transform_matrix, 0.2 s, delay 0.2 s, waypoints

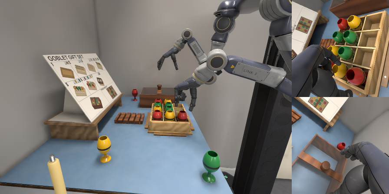R 384 -277 253, 0 0 -100, 100 0 0, 96, tips 15 -12 123, 21 106 124, 4 106 125, -13 107 122, -28 104 102. L 329 98 126, 10 11 -99, -73 68 0, 40, tips 15 -9 124, 15 -84 125, 7 -44 72, -9 -40 62, -21 -38 56. Base. Camera 440 719 364, 9 -95 -30, -100 -9 -1
right matrix: -0.001 1.000 -0.003 0.384 1.000 0.001 -0.003 -0.277 -0.003 -0.003 -1.000 0.253; gripper: 0.096; thumb: 0.015 -0.012 0.123; index: 0.021 0.106 0.124; middle: 0.004 0.106 0.125; ring: -0.013 0.107 0.122; little: -0.028 0.104 0.102
left matrix: -0.678 -0.729 0.096 0.329 -0.721 0.685 0.109 0.098 -0.146 0.005 -0.989 0.126; gripper: 0.040; thumb: 0.015 -0.009 0.124; index: 0.015 -0.084 0.125; middle: 0.007 -0.044 0.072; ring: -0.009 -0.040 0.062; little: -0.021 -0.038 0.056
base: 0.000 0.000 0.000

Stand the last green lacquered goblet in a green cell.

right matrix: -0.001 1.000 -0.002 0.384 1.000 0.001 -0.003 -0.277 -0.003 -0.002 -1.000 0.253
left matrix: -0.503 -0.862 0.067 0.316 -0.852 0.508 0.126 0.178 -0.143 0.007 -0.990 0.137; middle: 0.007 -0.044 0.074; ring: -0.009 -0.040 0.063; little: -0.021 -0.038 0.059
